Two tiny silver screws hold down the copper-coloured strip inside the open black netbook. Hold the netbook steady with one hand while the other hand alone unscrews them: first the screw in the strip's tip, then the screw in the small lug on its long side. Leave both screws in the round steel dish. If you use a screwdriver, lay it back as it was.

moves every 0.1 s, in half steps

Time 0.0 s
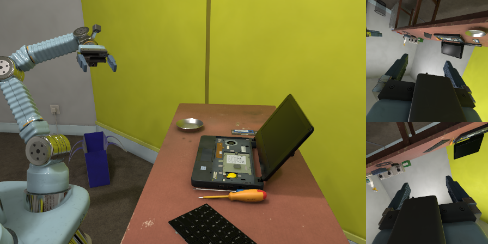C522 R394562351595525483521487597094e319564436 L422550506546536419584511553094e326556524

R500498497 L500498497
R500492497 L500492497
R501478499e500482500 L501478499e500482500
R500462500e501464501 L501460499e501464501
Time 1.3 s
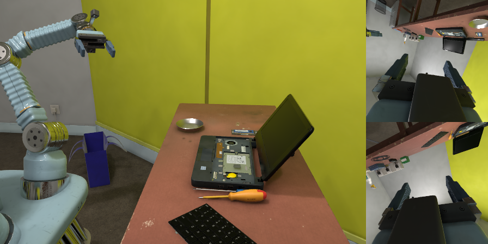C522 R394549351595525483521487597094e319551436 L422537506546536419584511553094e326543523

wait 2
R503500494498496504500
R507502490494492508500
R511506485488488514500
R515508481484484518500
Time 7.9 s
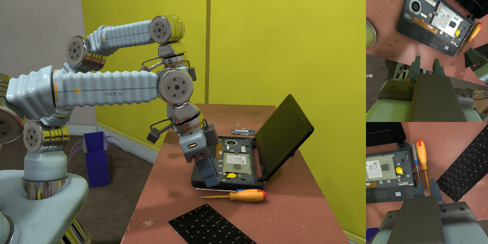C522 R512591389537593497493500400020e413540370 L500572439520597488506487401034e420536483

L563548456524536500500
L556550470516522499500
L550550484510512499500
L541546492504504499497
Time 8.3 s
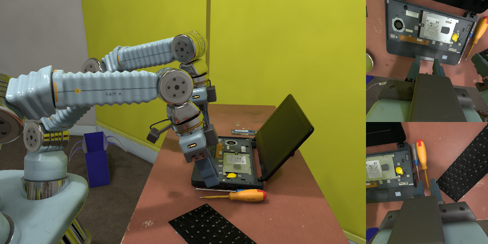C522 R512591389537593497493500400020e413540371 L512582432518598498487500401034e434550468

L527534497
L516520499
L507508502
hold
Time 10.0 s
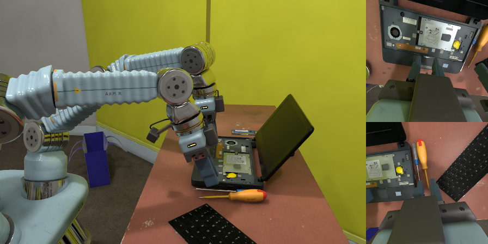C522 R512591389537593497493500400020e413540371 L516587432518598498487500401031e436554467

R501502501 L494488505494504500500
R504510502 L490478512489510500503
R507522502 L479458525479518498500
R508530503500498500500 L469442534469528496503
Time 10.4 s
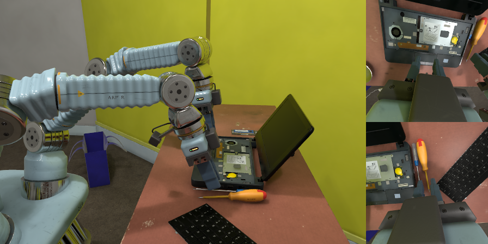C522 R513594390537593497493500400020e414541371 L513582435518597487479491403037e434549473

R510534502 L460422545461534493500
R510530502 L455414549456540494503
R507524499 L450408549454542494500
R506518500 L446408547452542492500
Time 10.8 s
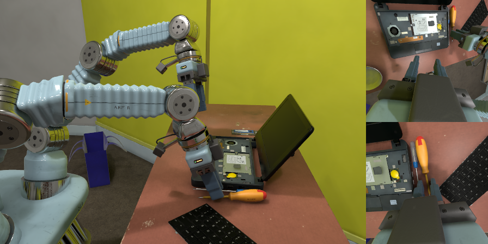C522 R515600390537593498494500400020e416543371 L506568443516590459456469416040e425540494

R503512500 L436410543451540491500
R500506500501500499480 L430412540451540488504
L428420531454536485500
L433432521460528486500
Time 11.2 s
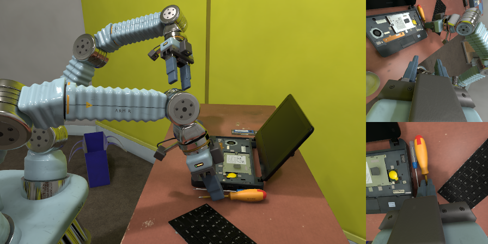C522 R516602390537593498494500400004e416543370 L491550451507568427432450447044e414536509

R494490500 L447450513469520490500
R492480500 L464468508480514494500
R484462501499500499500 L481484503
R477448505499498499500
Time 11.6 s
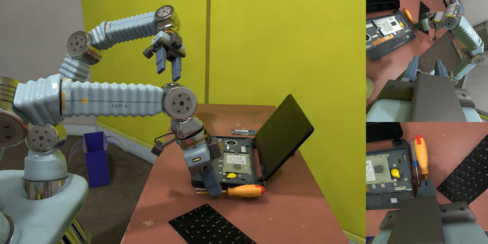C522 R514599390537593498494500400003e415542370 L486545452504559419426447458044e407534514

R468436513498490491500
R466438523495478483500
R468446530494468473500
R470456536493460469500
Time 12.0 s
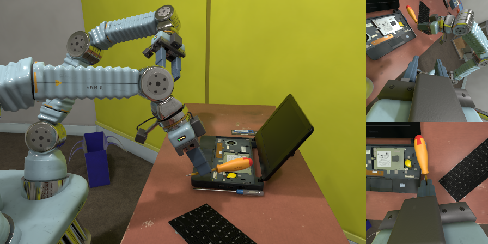C522 R508587395549587502510496401003e405535368 L485545452504559419426447458044e408534514

R471462540493456466500
R471464543492454464500
R470464544490454463500
R468464545490452463500
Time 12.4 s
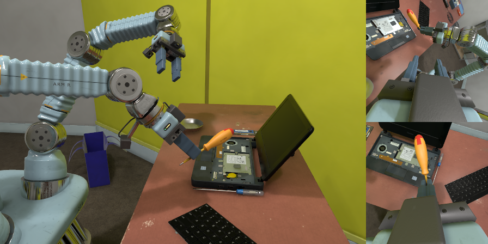C522 R502580403567573515538484409003e391530364 L485545452504559419426447458044e408534514

R468464545490452463500
R467464547492452461500
R467466547490454463500
R465466548492454464500
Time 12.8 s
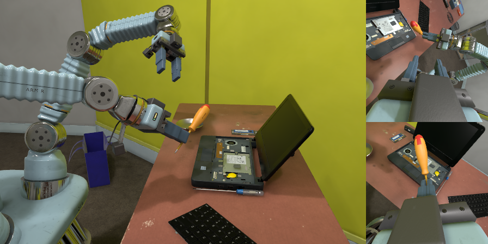C522 R496574413576556534558466426003e381527360 L485545452504559419426447458044e408534514

R465466548492452464500
R466466545492454464500
R467468541493458466500
R469470540493460469500
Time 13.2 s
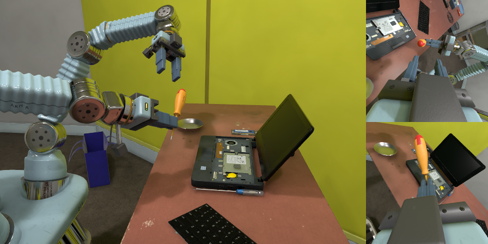C522 R489568422574541554567447448003e377528354 L485545452504559419426447458044e408534514

R475474529495468474500
R482480519498478483500
R490488509499488490500
hold
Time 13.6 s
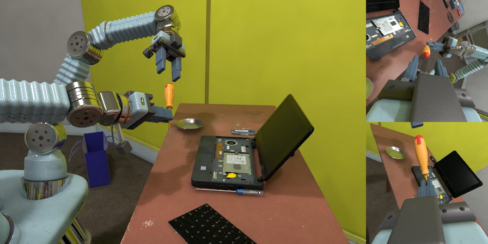C522 R487565425570535562567439459003e379533345 L485545452504559419426447458044e408534514

hold
hold
L499502493
L499510484
L500522467
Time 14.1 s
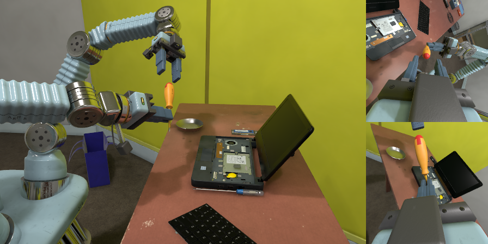C522 R487565425570535562567439459003e379533345 L486546451504559419426447458044e408534514

L499532452
L498540439
L498542436
L500538443500500500500
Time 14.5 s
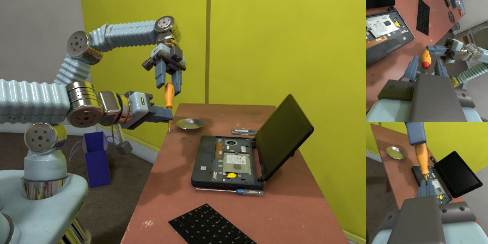C522 R487565425570535562567439459003e379533345 L486554440504559419426447458044e409533512

L501530453
L500522465
L500518470
L499512479
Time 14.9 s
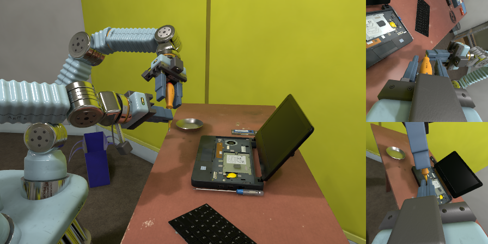C522 R487565425570535562567439459003e379533345 L486559433504559419426447458044e411534511

L499506487
L499502496
hold
hold
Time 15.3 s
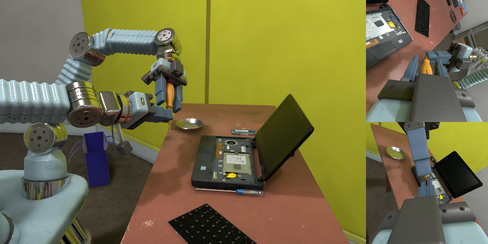C522 R487565425570535562567439459003e379533345 L486561430504559419426447458044e411534510

L499496501500500500460
L497496500500500500460
L497496500500500500464
hold
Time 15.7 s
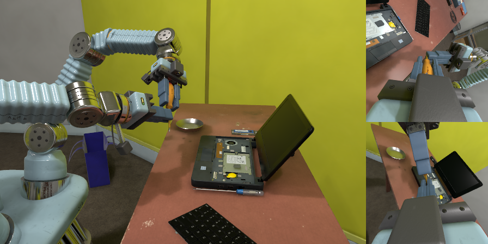C522 R487565425570535563567439459003e379533345 L486561430504559419426447458025e411534510

hold
hold
R499496501500500500523
hold
hold
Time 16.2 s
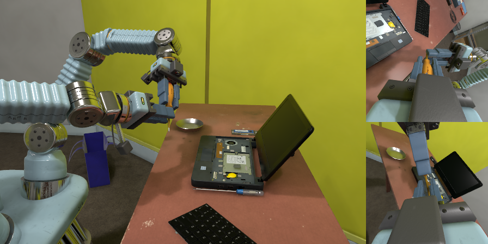C522 R487565425570535563567439459026e379533345 L486561430503559419426447458025e411534510

hold
L500498503502504496500
L504498507506510489500
R499498499 L509500513512520475500
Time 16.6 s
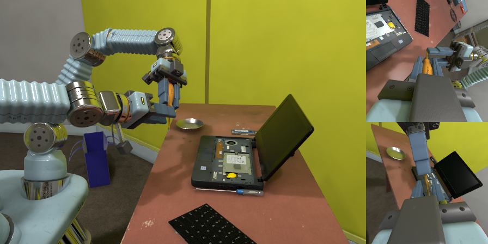C522 R487565425570535563567439459026e379533345 L487561431503560420424450460025e412534510

L518502519522534458500
L524504527528546445500
L531504531532556435500
R500498497500502503497 L534506534537560431500
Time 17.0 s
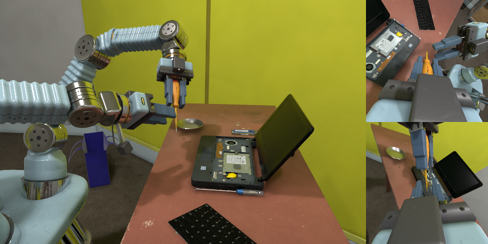C522 R487565425570535563567439459026e379533345 L491562436504572430403485480025e417537507

R505500490502502509500 L537506534537562431500
R512506478503506519500 L537504531538566435500
R523514463507510531495 L538506530541570441500
R530520453508514541489 L538504527543574447500
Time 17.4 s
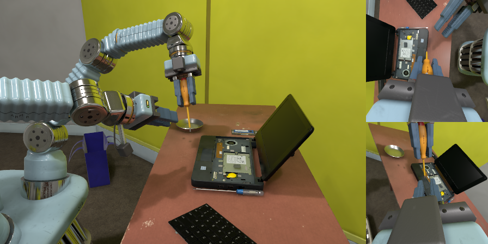C522 R490567421568541561572448454018e380533346 L499564442511585448408528527025e423540503

R538526446509516549500 L538504527544576454500
R542534448508518553496 L538504527546580458500
R546548455503520554500 L540506529547582462500
R549562468498520554493 L540506529548584467500
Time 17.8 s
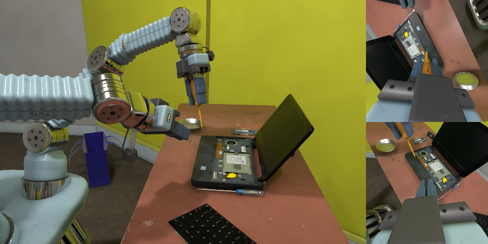C522 R498574411557560556579478443007e390535349 L507565448515594468447535577025e431545493

R552576480494520552500 L540504529549584471500
R546572488493518542500 L536508524546578476500
R531558496493512528500 L533514521540570482500e532554411
R516538499495506513500 L526522517532550487500e517528463
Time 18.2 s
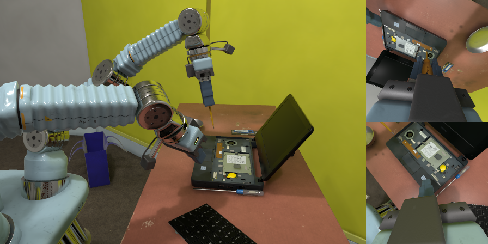C522 R507587408543576548576498435000e406541353 L514567452519597487494514599025e439554476

R508530500497504506500 L517532509520532492500e498494524
R506524503 L510538505510516496500e486478556
R504522504 L504536502e488484546
R503518503 L501528499
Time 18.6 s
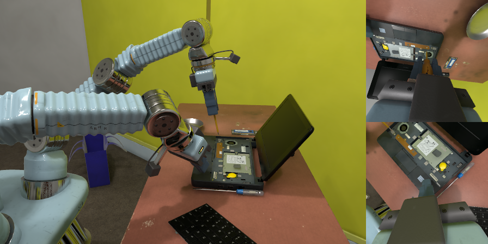C522 R509594409541579546575500434000e409543354 L518575454521598495515501599025e438552482

R501512501 L500518500
L499508499
R499502501
hold
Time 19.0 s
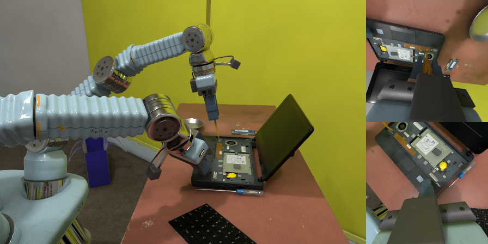C522 R509596409541579546575500434000e410543354 L518578454521598495515502599025e437551484

hold
L501504501
L504510502
L504510502
L501504501
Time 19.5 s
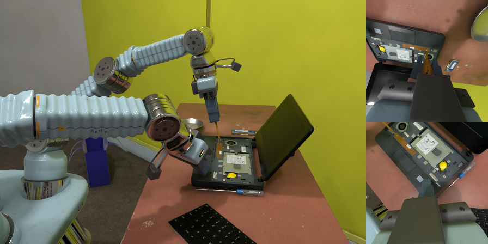C522 R509596409541579546575500434000e410544354 L519580454521598495515502599025e438552485

L499500501
hold
hold
hold
L499498499
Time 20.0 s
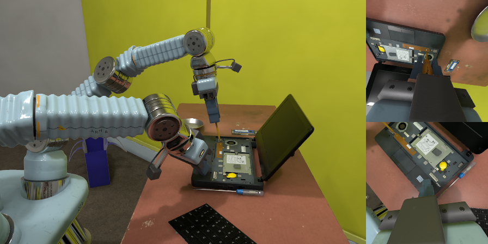C522 R509596409541579546575500434000e410544354 L519580454521598495515502599025e437552485

hold
L499500499
hold
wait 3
L499498501
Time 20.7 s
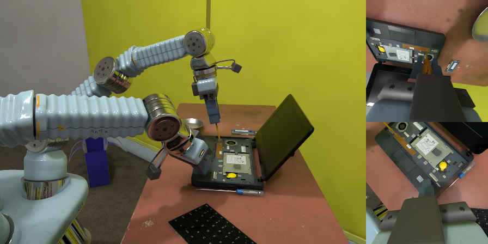C522 R509596409541579546575500434000e410544354 L519580454521598495515502599025e438552485

L500502500
L501506501497492500500
L500506500489452502500
L500506500480408505500
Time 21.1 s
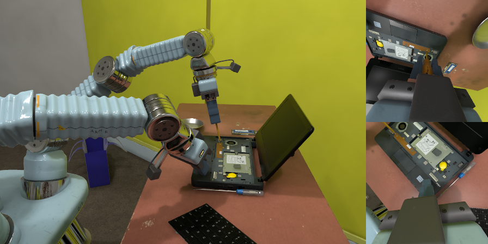C522 R509596409542578546575499434000e410544354 L519581454522597494495507600025e437551485

L500506500474382507500
L501506501471374507500
L501506501471372507500
L501506501473372509500
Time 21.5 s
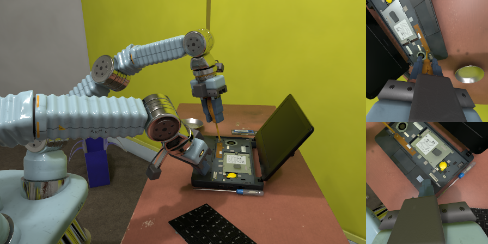C522 R509596409542578546575499434000e410544354 L519581454522597494423521560025e436550485

L501506501474374507500
L501506501473372509500
L501506501473372509500
L501506501473372509500
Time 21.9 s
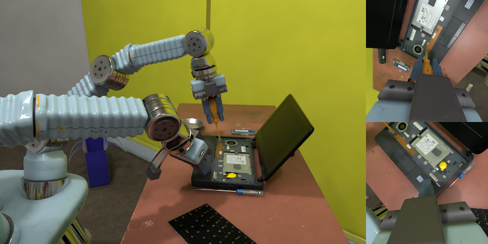C522 R509596409541578546575499434000e410544354 L520580454522597494405520476025e436549483

L500508503474372507500
L500508503473374509500
L500508503473374509500
L500508503473372509500
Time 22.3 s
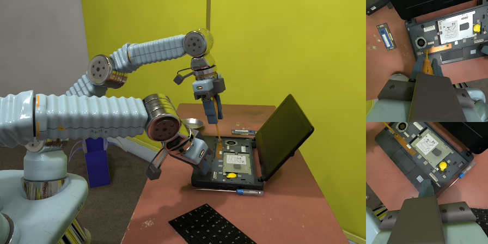C522 R509596409541578546575499434000e410544354 L520580454523597494447507415025e434548482

L499508501473372509500
L499508501471372510500
L499508501471372510500
L499508501473374509500
